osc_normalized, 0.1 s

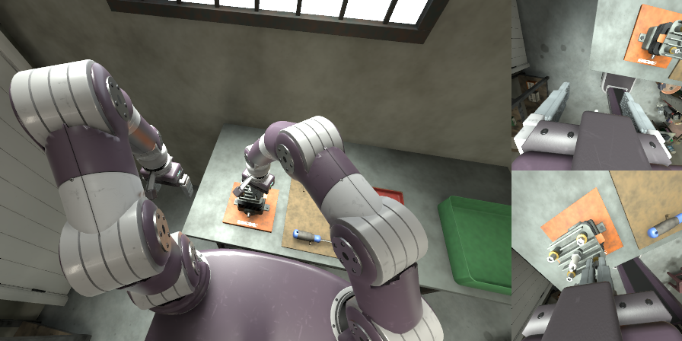R 396 89 978, -1 0 -100, -33 -94 1, 9. L 300 333 1084, -1 0 -100, 0 -100 0, 94. Base. Camera 11 16 1722, 54 11 -84, 21 -98 0

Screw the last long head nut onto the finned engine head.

[0.000, 0.000, 0.000, 0.001, -0.001, -0.351, 1.00, 0.000, 0.000, 0.000, 0.000, 0.000, 0.000, -1.00, 0.000, 0.000, 0.000]
